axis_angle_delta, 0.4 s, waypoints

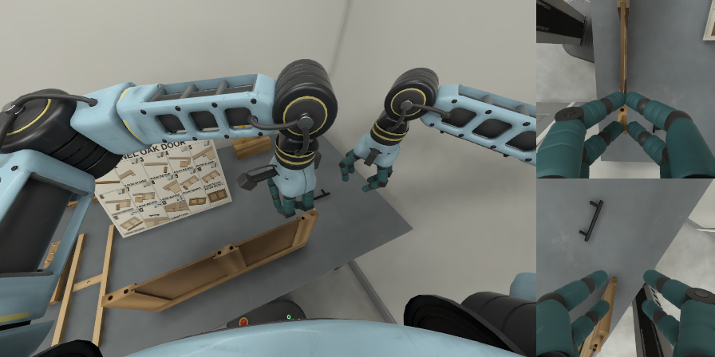R 399 -278 299, -1 0 -100, -71 -71 0, 36, tips 19 -26 131, 19 26 131, -19 26 131, -19 -26 131. L 319 -69 343, 0 0 -100, 95 30 0, 0, tips 19 6 130, 19 -7 130, -19 -11 131, -19 9 131. Base. Camera 129 -9 666, 62 -6 -78, -10 -99 0

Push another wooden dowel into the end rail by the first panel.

right position: 0.0 -0.1 0.0; gripper: 3.6; thumb: 0.0 0.0 0.0; index: 0.0 0.0 0.0; middle: 0.0 0.0 0.0; ring: 0.0 -0.1 0.0
left position: 0.0 -0.1 0.0; thumb: 0.0 -0.2 0.0; index: 0.0 0.3 -0.1; middle: 0.0 0.6 -0.2; ring: 0.0 -0.5 -0.2
base: 0.2 -1.3 -0.1
